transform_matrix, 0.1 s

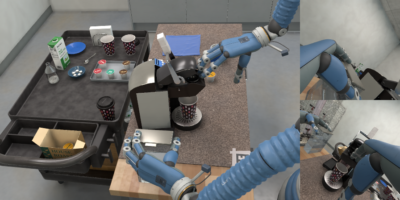R 680 -87 240, 43 12 -90, 83 33 44, 154, tips 26 -17 196, 37 167 198, 7 168 200, -22 168 194. L 917 300 233, 19 -97 -17, -96 -15 -23, 134, tips 24 9 198, 37 -138 201, 5 -165 199, -23 -161 194. Camera 707 1074 1156, 19 -72 -67, -98 -17 -10
right matrix: -0.352 0.833 0.427 0.680 0.935 0.334 0.120 -0.087 -0.042 0.442 -0.896 0.240; gripper: 0.154; thumb: 0.026 -0.017 0.196; index: 0.037 0.167 0.198; middle: 0.007 0.168 0.200; ring: -0.022 0.168 0.194
left matrix: -0.196 -0.963 0.188 0.917 -0.204 -0.147 -0.968 0.300 0.959 -0.228 -0.168 0.233; gripper: 0.134; thumb: 0.024 0.009 0.198; index: 0.037 -0.138 0.201; middle: 0.005 -0.165 0.199; ring: -0.023 -0.161 0.194

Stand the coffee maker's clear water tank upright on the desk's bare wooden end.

right matrix: -0.355 0.855 0.377 0.676 0.934 0.340 0.108 -0.088 -0.036 0.391 -0.920 0.230; gripper: 0.144; index: 0.037 0.168 0.198; middle: 0.007 0.158 0.201
left matrix: -0.197 -0.961 0.193 0.918 -0.209 -0.151 -0.966 0.309 0.958 -0.231 -0.171 0.228; gripper: 0.120; thumb: 0.026 -0.013 0.202; index: 0.035 -0.137 0.201; middle: 0.011 -0.140 0.199; ring: -0.021 -0.152 0.195
